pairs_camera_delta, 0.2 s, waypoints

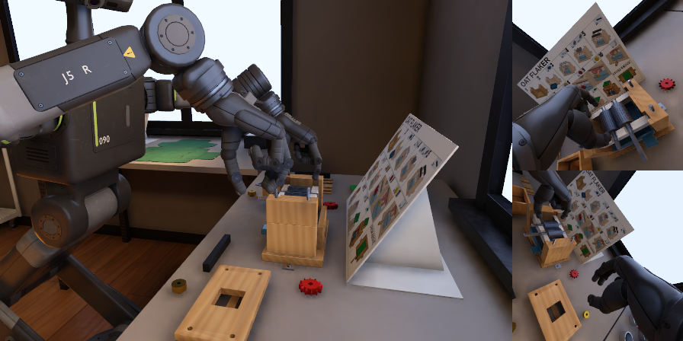R -2 19 498, 3 96 28, 95 -11 28, 26, tips 15 26 125, 24 67 125, 6 67 125, -10 40 66, -21 39 59. L 94 7 755, 4 96 27, -97 -3 25, 40, tips 15 -9 124, 15 -85 125, 7 -44 74, -10 -40 66, -22 -39 60. Base. Camera 377, -2 -96 -28

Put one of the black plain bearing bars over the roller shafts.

R: position x=-16 y=-1 z=+6 rotation rx=+0.1 ry=-0.1 rz=+0.1 grip=+1 thumb thumb_x=+0 thumb_y=+1 thumb_z=+0 index index_x=+0 index_y=-1 index_z=+0 middle middle_x=+0 middle_y=+0 middle_z=+0 ring ring_x=+0 ring_y=+0 ring_z=+0 little little_x=-1 little_y=+0 little_z=+0 | L: position x=-16 y=-1 z=+6 rotation rx=+0.1 ry=+0.0 rz=+0.1 grip=+1 thumb thumb_x=+0 thumb_y=+0 thumb_z=+0 index index_x=+1 index_y=+0 index_z=+0 middle middle_x=+0 middle_y=+0 middle_z=+0 ring ring_x=+0 ring_y=+0 ring_z=+0 little little_x=+1 little_y=+0 little_z=-1 | base forward=+14 left=-1 turn_left=+0.0
